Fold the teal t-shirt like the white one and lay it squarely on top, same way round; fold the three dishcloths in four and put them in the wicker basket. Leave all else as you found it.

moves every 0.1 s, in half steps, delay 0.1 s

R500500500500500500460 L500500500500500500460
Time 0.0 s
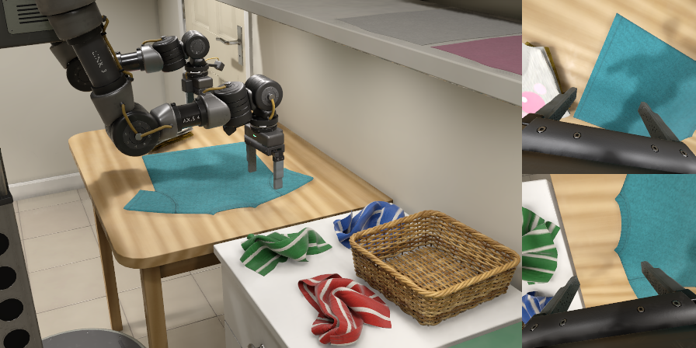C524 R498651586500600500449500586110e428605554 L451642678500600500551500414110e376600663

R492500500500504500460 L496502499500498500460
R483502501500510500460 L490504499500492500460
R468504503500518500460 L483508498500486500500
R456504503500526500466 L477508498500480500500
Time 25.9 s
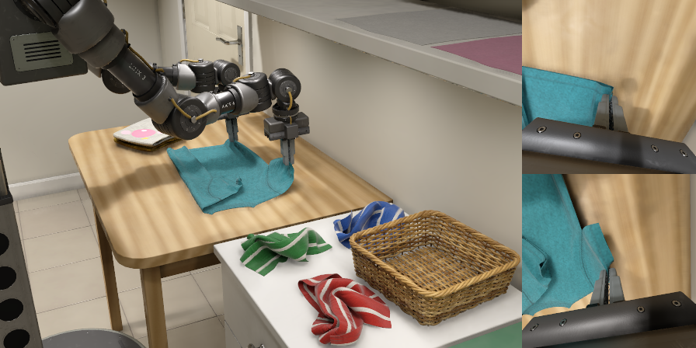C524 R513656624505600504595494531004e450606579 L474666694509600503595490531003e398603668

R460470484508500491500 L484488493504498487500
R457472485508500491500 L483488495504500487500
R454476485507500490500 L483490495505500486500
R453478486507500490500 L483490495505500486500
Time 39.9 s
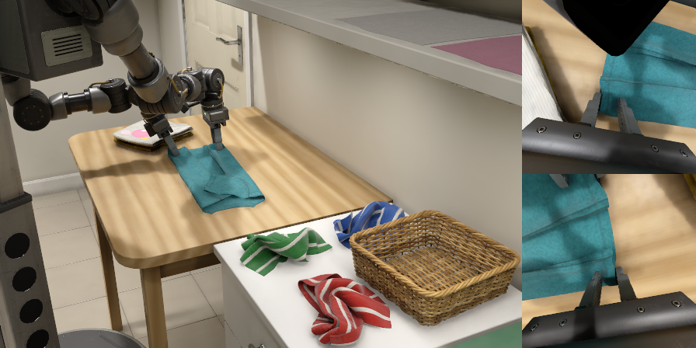C524 R462670691508600498468504595026e434605620 L431670680537593509531497405026e337624654

hold
hold
hold
R503504494501500501490 L503502497501500501490
R504504490501500501490 L504502493501500501490
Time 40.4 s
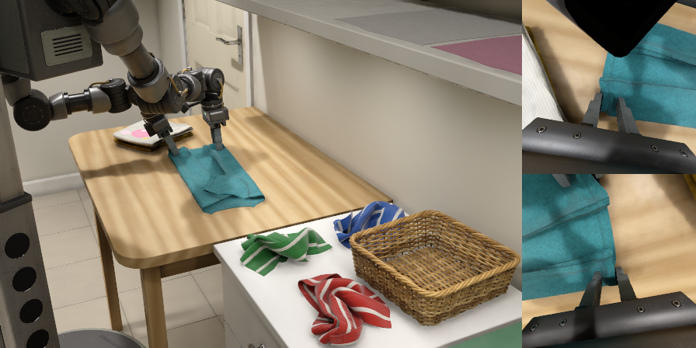C524 R462670691508600498468504595026e434605620 L431670680537593508531496405026e337624654

R503504491500500500490 L503502494500500500496
R501504496500500500496
hold
hold
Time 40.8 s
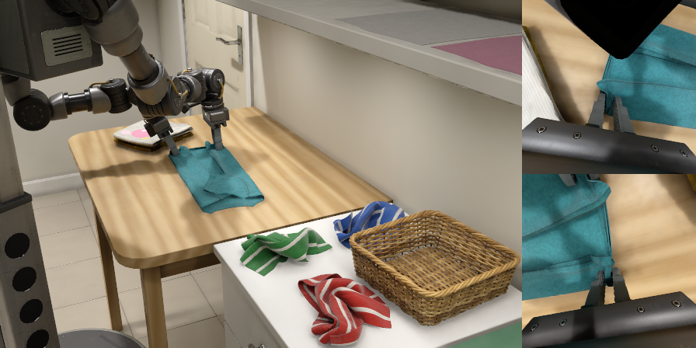C524 R462670690508600499468503595013e434606618 L431670679537593509531496405013e337624654

hold
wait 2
R503504494500500500494 L500504497500500500493
R503504491500500500494 L503504494500500500493
R503504491499502499494 L503502494501500501494
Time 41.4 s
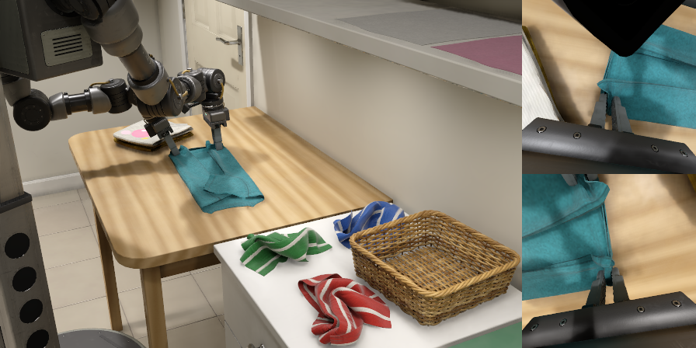C524 R463670689507600499468503595012e434607618 L431670679537592509531496405006e337624654

hold
R503504497500500500500
L500504500
L500504500499500501490
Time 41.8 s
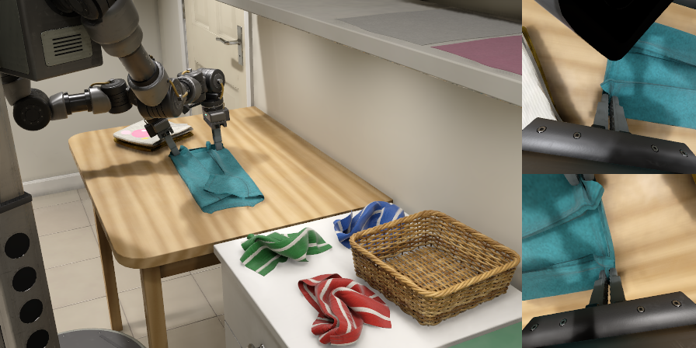C524 R463670689508600499468503595005e434607617 L432670678537593509531497405005e337624655

R501504499500500500490
L500504500500500500500
hold
hold
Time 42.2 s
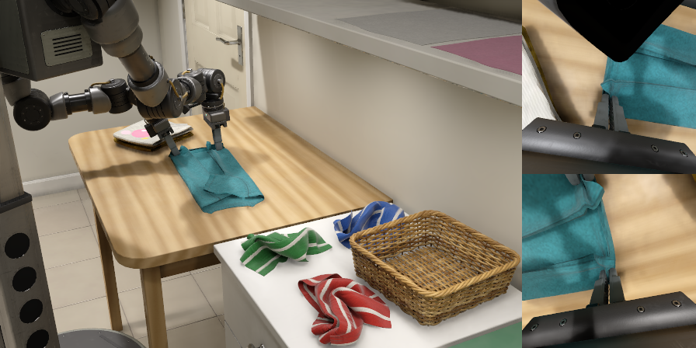C524 R463670688508600499468503595004e434607617 L432670678537593509531497405004e337624655

R501502499 L500502500
R503496497 L501496499500500500500
R501486496 L501486496501500499500
R503472494501500501500 L503474491504500496500
R503462491 L504464487505498491500
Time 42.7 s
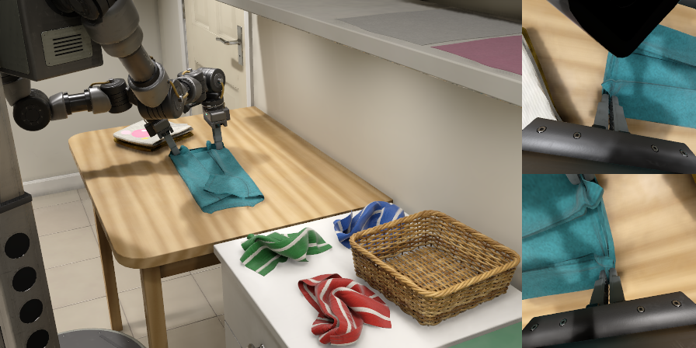C524 R463669688508600499468503595004e434608616 L432669678537592509531497405004e337624654

R504456487503500500500 L505460483505498491500
R504456484503500500500 L505458483505498491500
R504458484503498503500 L506458481504498493500
R505458483501496501500 L508460477503498491500
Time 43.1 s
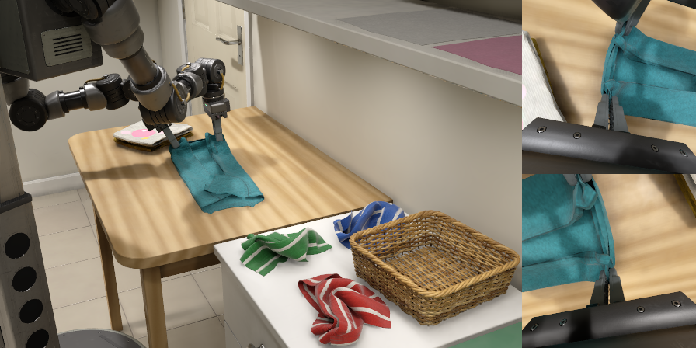C524 R464661686508600501468501595004e437610613 L433661675542590513532499405004e334625656

R505460483501494499500 L508462474498496493500
R505462480500494497500 L506464473494494492500
R505464474499492499500 L507464469493494493500
R505466472499492499500 L506466467493494493500
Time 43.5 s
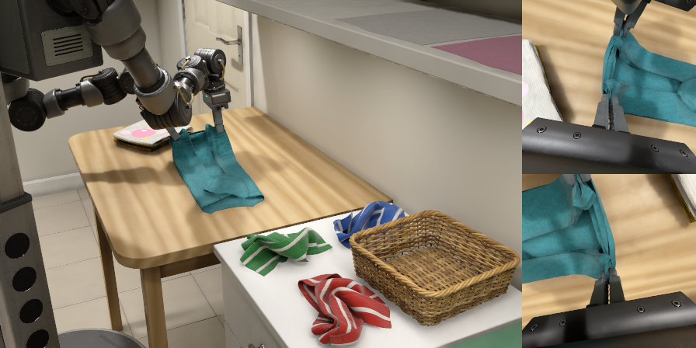C524 R465653682508600503465500594004e440611609 L434653670547587513534496406004e334625655

R506466470500492497500 L507464463491494495500
R506468470500492497500 L507466460491494495500
R505470469500492500500 L507470460493494493500
R505474472500492500500 L506474464494496495500
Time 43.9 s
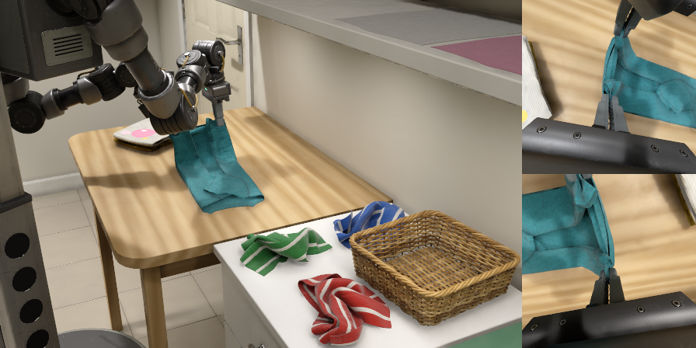C524 R466646677509600503460501592004e444613604 L435646663550586511538490408004e335625651

R503480476499494499500 L503480470494496495500
R502486480499496499500 L503486476
L502492486
R500498497500498500500
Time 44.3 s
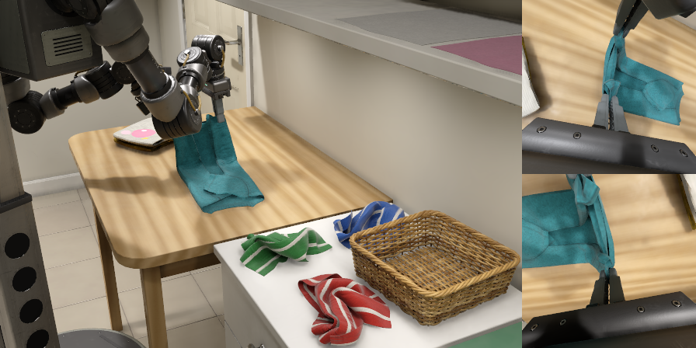C524 R467642671510599503456502590004e446614600 L436642656552585509540485409004e336625651

hold
hold
hold
B500500498
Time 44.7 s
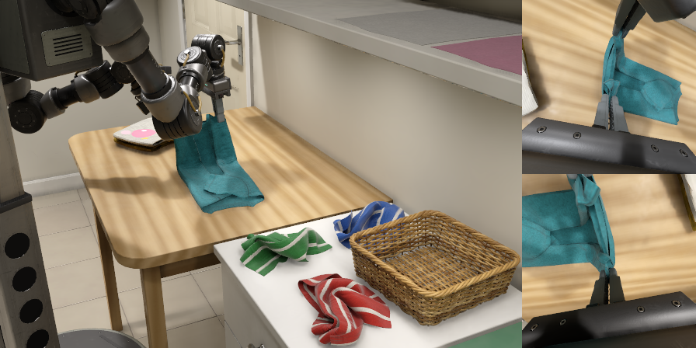C524 R467641671510599503455502589004e446614599 L436641656552585509540485409004e336625651

B500500489
B500500473
R503500497 L501500499 B500500457
B500500444
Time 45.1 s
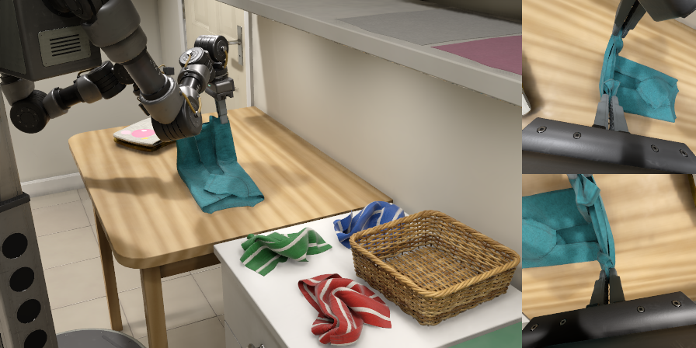C524 R471641665510599502460502592004e447614596 L440641652553585506535485408004e338625652

R503500494 L501500496 B500500436
L500500497 B500500431
B500500432
B500500438
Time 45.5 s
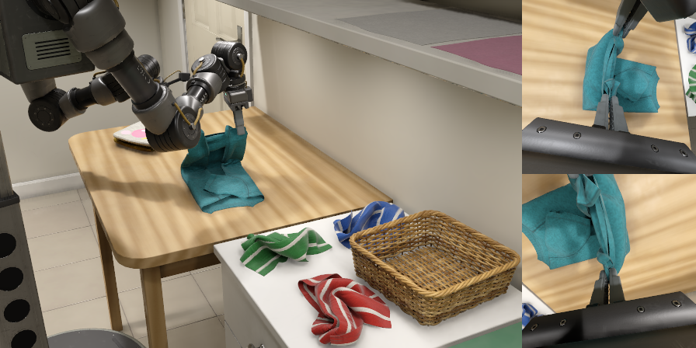C524 R484642640510599501479502598004e446614578 L451641633553585496516485402004e351625654

B500500447
R500500503500502500500 B500500459
B500500474
hold
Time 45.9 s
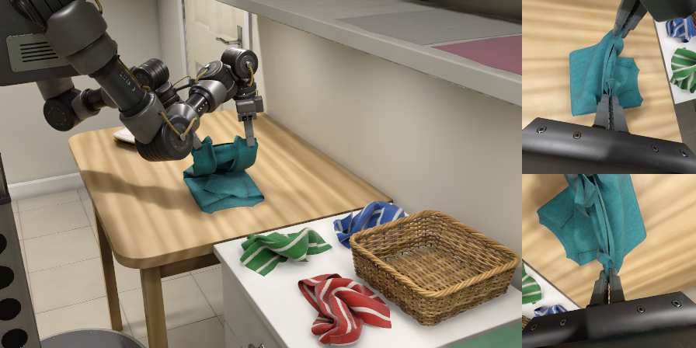C524 R490642620510599499494501600004e443614563 L456641618552585488502485401004e362625654

R499498504 L499500504
hold
hold
hold
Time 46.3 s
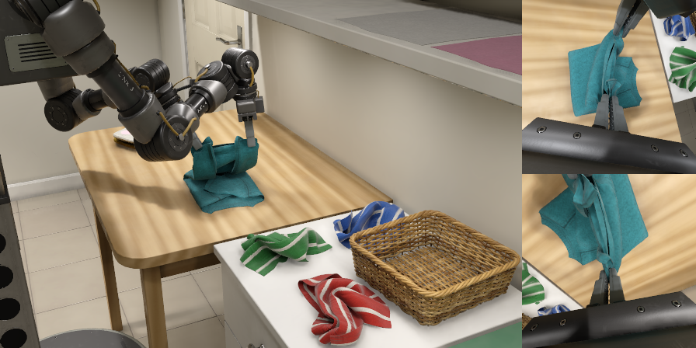C524 R490641620510599499495502600004e443614562 L456642618552585488501485401004e362625654

hold
hold
hold
R500502497500498500500 L501500493501498499500
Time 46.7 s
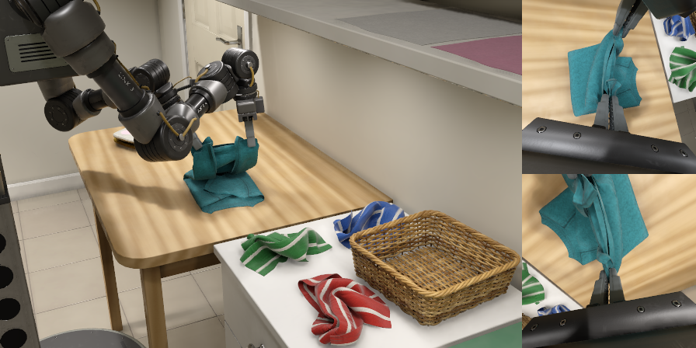C524 R490641620510599499495501600004e443614562 L456642618552585488501485401004e362625654

R500504492500496500500 L501504484500496497500
R499506486501492501500 L502508477501492496500
R499508483501492501500 L502510469501490493500
R499512480500490503500 L503512467504488493500
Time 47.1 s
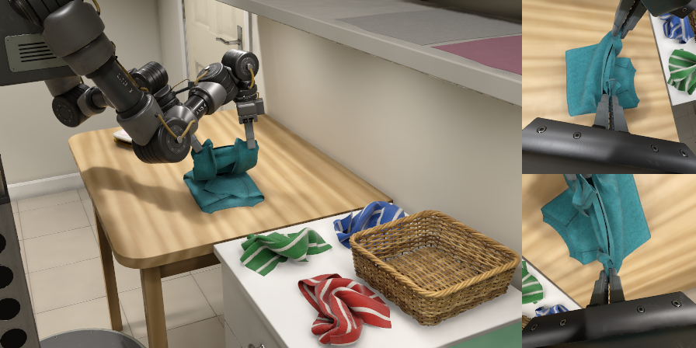C524 R490642618510600500491501600004e442615561 L457642615554583491505486401004e366624660

R499518477500488503500 L503516465501488493500
R499518477500488503500 L503518465501488493500
R499520477501488501500 L503520465501486493500
R501520479501488501500 L503520467504486493500
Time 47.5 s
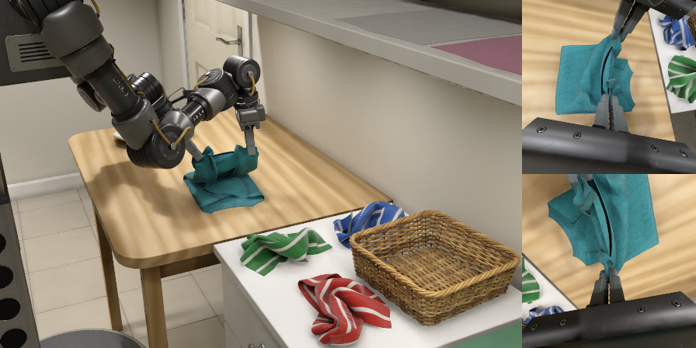C524 R490646614508600501483500599004e439617559 L457646608559580497513487402004e381616673

R502522480501488501500 L502522469504488493500
R502524480500488500500 L503522470500490494500
R502526480500490500500 L505524472497492497500
R502526480500494500500 L503526473
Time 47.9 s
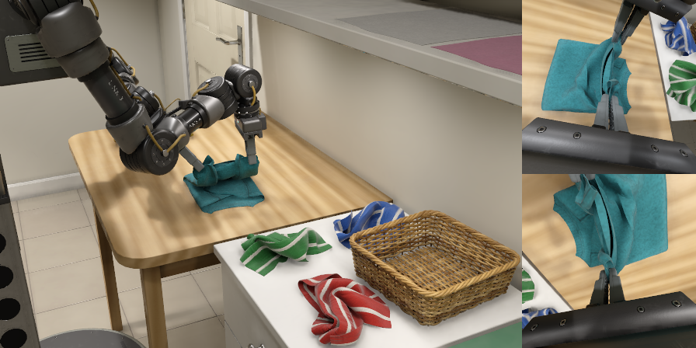C524 R490650610507600502475499597004e436619557 L458650602563578503521488403004e394609672

R501530482500496500500 L503528473499496499500
R502534483500496500500 L505532474497496500500
R502536483500494500500 L505532474497496500500
R502536483499494499500 L503534479497496500500
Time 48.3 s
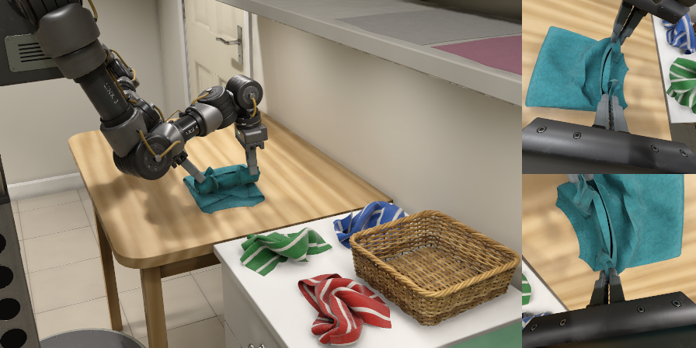C524 R491657606507600503472499596004e432621555 L459656597563578504524486404004e395609666

R504534484499496499500 L502532480
R501528487500496500500 L502528486497498500500
R500520492 L502520489497498500500
R501512496500498500500
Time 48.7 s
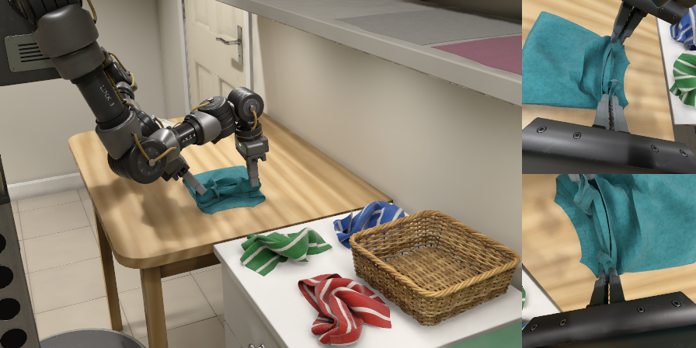C524 R491663603507600503469500595004e430622554 L460662593563577504525485404004e395610661

hold
hold
hold
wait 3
R500500500500500500527 L500502500500500500528
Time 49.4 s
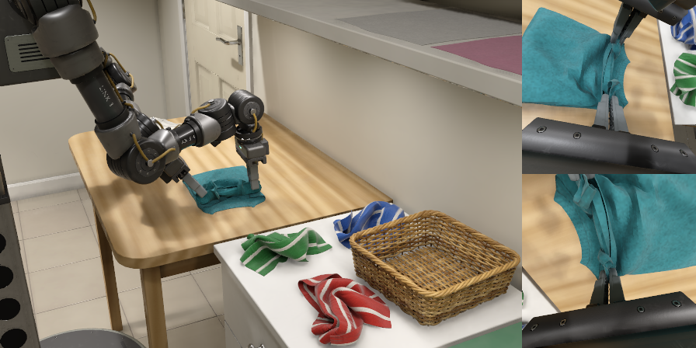C524 R491664603507600502468500595004e429622554 L460663593563577504526484405004e394610660

hold
hold
hold
hold
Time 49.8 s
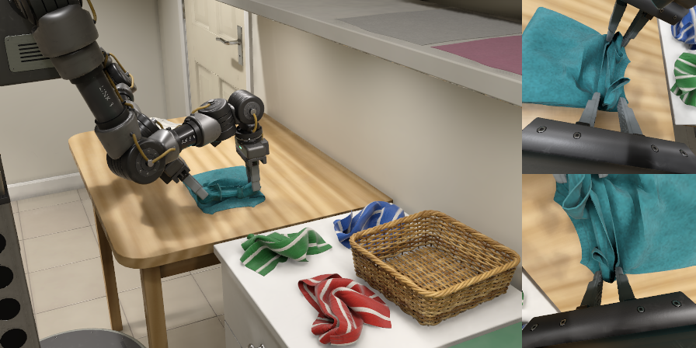C524 R491664603507600502468500595030e429622554 L460663593563577504526484405032e394610660

hold
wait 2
R503494491501500499514 L501494493499500499514
R505488483501500496500 L504488484498500496500
R508482474501500496500 L506482479497500494500
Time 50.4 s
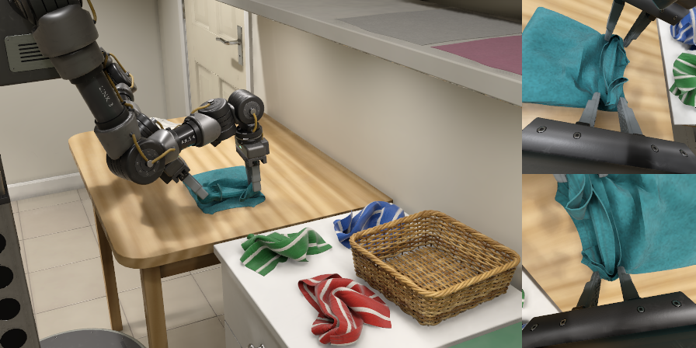C524 R492663602507600503468500595032e429622553 L460663592564577504526483405033e394610660

R508476474501500493500 L508478480497500494500
R505470486503500491500 L504470490496502496500
R499464501503500491500 L500464503496502499500
R494462519503500491500 L494462521496502502500
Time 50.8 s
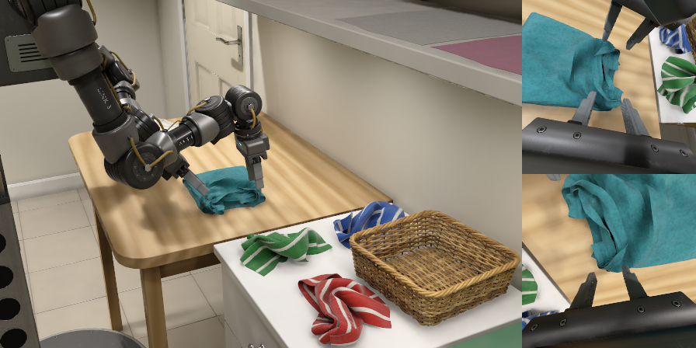C524 R493658598512599504468500595045e428623549 L461658589566575502524481405046e397608659

R490462529503500491500 L490466531496502502500
R489472536 L487476537497502503500
R489484536501500496500 L489486536499500504500
R489496536 L489496536500500506500
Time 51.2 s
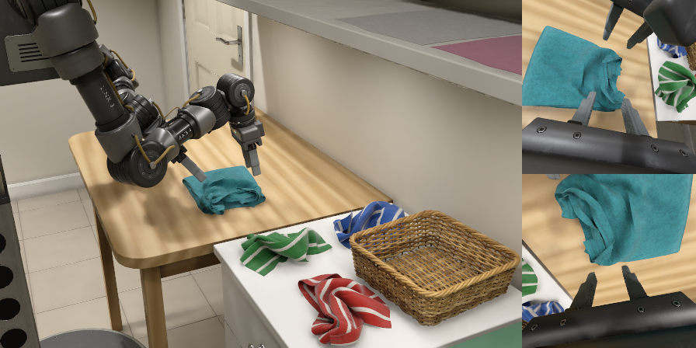C524 R491652604517598506468500595045e431622548 L459652595565576499524479405046e395609666

R489500536497500500500 L489500536502498507500
R487500537 L487502534503498508500
R487500537 L487502534505498510500
R486502539499500501500 L487502537506498508500
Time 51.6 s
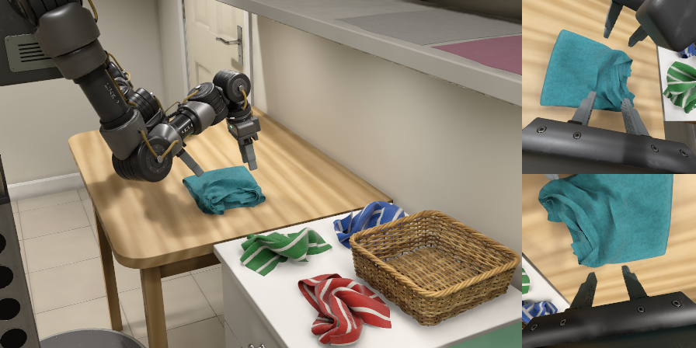C524 R489652611517598504468502595045e433621551 L457652602561580500525481405046e390612670

R487502540 L487502537504498507500
R486504542497500503500 L487502540503500508500
R486504544 L486506542503498508500
R486504544497500500500 L486506542503498508500
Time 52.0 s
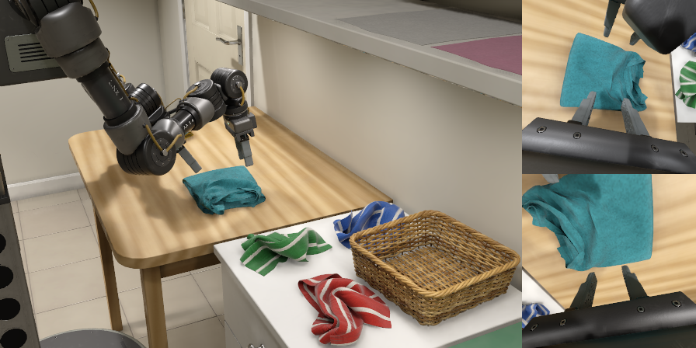C524 R486652619516599503468503595045e434620556 L454652609556583503527485405046e384614673

R486506544497500500500 L486508542504498507500
R485508546499500501500 L486510542504500507500
R485510546499500501500 L486512542504498507500
R485512546499500501500 L486512542503498508500
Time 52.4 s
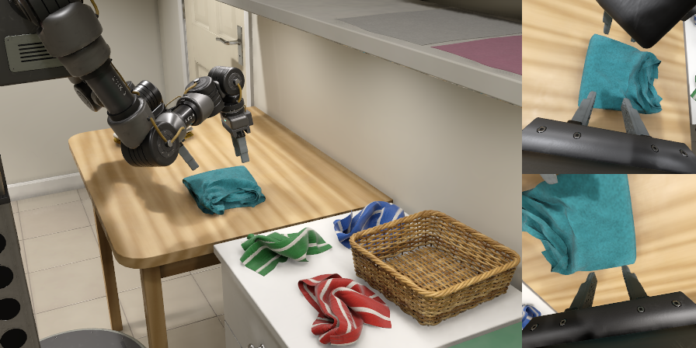C524 R483654628516599501469504595045e436617563 L452654618551586506528489405046e378617676

R486512544 L487510540503498508500
R487510537499500501500 L488510533503500506500
R491506527 L491508524503500503500
R495504514 L496506513
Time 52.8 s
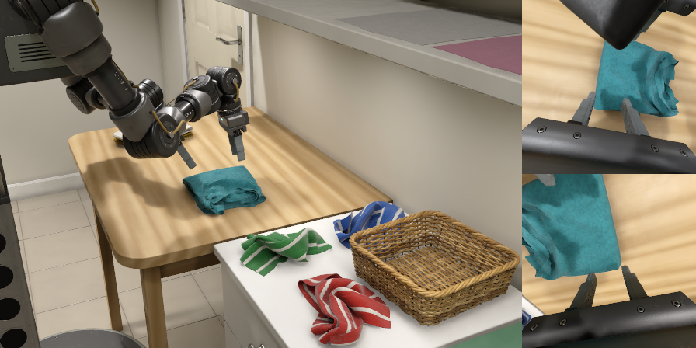C524 R481656637515599500469505595045e435615570 L449656625547588508530493405046e372619677

L499502504501498501500
L500500500
hold
hold
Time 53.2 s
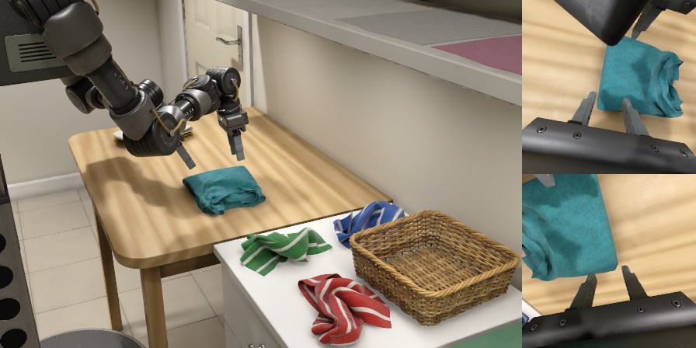C524 R480656638515599500469505595045e435615571 L449656626547588509530494405046e371619678

R500504500 L500504500499500501500
R500510500499500501500 L501508499
R499514499497500503500 L500514497499500504500
R500518497497500503500 L501516496499502504500
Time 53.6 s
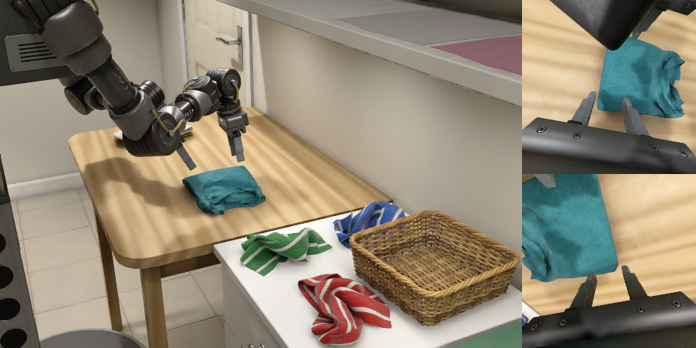C524 R480658638514599499468505595045e435615572 L449658626546589508530493405046e370620677

R500522497497500503500 L501520496499502504500
R499524499497500503500 L500520497499500504500
R497524500497502503500 L500522497497500506500
R499522499499502504500 L500522497497500506500
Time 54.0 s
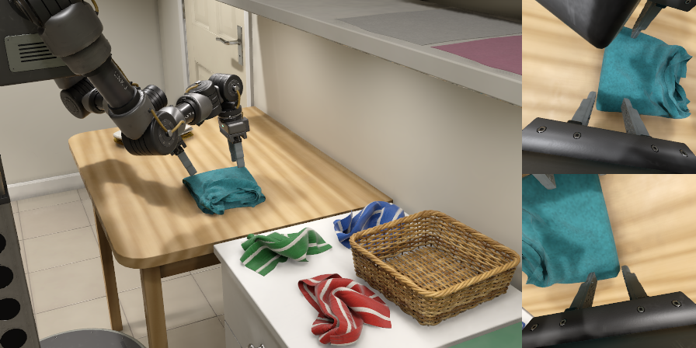C524 R480662637512599497468507595045e434615573 L449661625543590507530493405046e368621673

R500522497 L499522499
R500524497499500501500 L500522500
R500524500 L500522500
R500520503 L500520500
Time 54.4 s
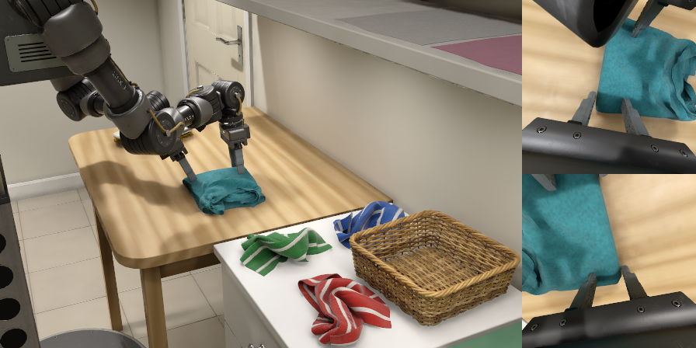C524 R480667637510599496469507595045e433615574 L449666625541591506530493405046e366622670

R500516503 L500516500
R500512500 L500512500
hold
hold
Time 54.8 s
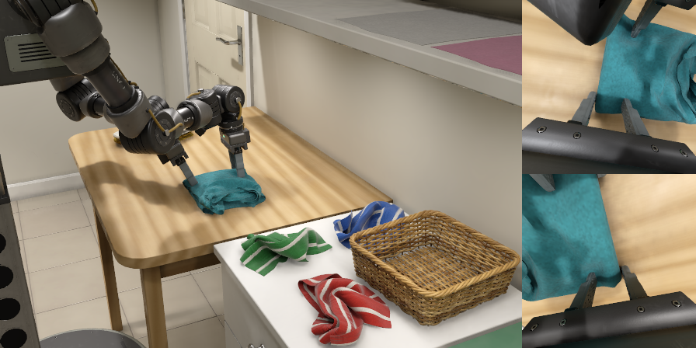C524 R480670637510599496469507595045e432614575 L449669625541591506530493405046e366622670

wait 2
R503504494500500500484 L501504496501500501483
R504504490 L503504491
L503502491
hold
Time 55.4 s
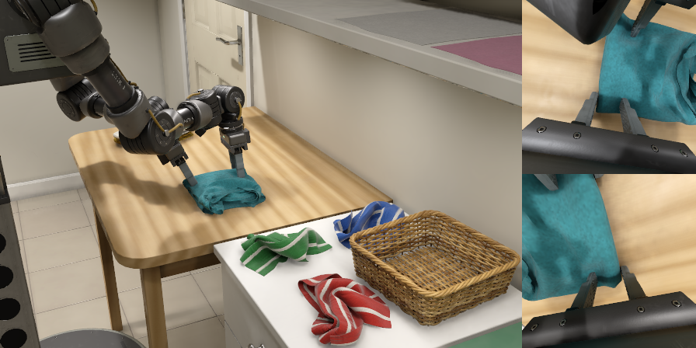C524 R480670636511599496469508595036e433615574 L449669624541591506530493405033e367622670

hold
hold
hold
hold
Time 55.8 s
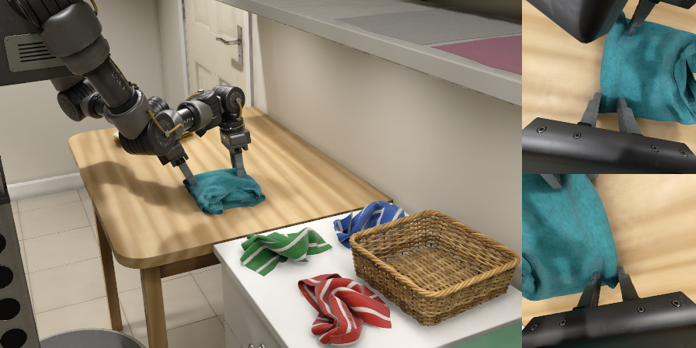C524 R480670636511599496469508595030e433615574 L449669624541591507530493405029e367622670

R503504494501500501490 L503504497500500500490
R504504490501500501490 L504504493500500500490
R504504490500500500490 L504504493500500500490
R503504494500500500490
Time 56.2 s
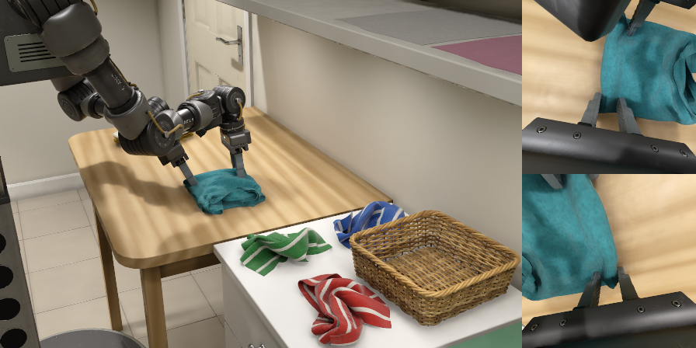C524 R481669635510599496469507595026e432615573 L450669623541591506530493405028e368622669

R501504499500500500492 L500504500500500503492
hold
hold
hold
